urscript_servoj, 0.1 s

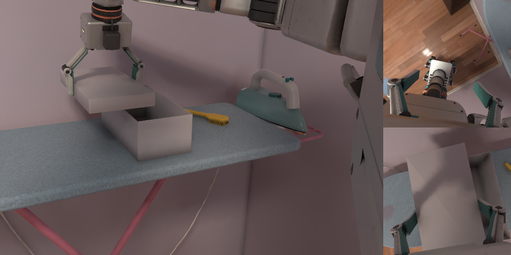R joints 92 61 -86 73 -137 107 -156, 637 -593 1014, 18 -18 -97, -71 -71 0, 142. L joints 132 4 -84 90 -89 119 -129, 340 -48 1271, 0 0 -100, 0 -100 0, 144. Torso joints 311. Camera 174 248 1281, 26 -90 -35, -96 -29 4
servoj([1.6070, 1.0568, -1.4958, 1.2821, -2.3937, 1.8611, -2.7300]) # right
rq_move(3) # right
servoj([2.3054, 0.0729, -1.4683, 1.5788, -1.5473, 2.0836, -2.2555]) # left
rq_move(0) # left
set_torso([0.311])

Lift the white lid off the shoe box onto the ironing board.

servoj([1.5976, 0.9022, -1.4972, 1.1573, -2.4002, 1.8441, -2.6914]) # right
rq_move(13) # right
servoj([2.3050, 0.0738, -1.4676, 1.5795, -1.5468, 2.0834, -2.2549]) # left
